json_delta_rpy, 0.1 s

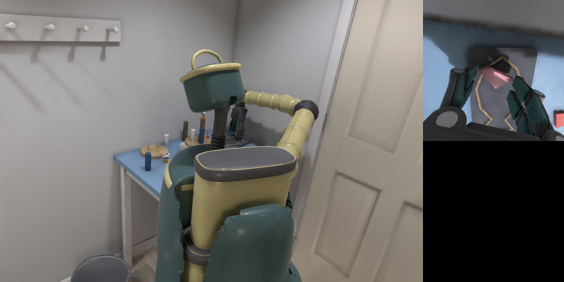R 854 -502 60, 1 0 -100, -98 -19 -1, 65. Base. Camera -700 355 736, 84 -37 -39, -37 -92 9

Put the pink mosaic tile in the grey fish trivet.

{"arm": {"position": {"x": -7.7, "y": -1.8, "z": -0.6}, "rotation": {"roll": 0.0, "pitch": -0.1, "yaw": -9.7}, "grip": 0.49}}
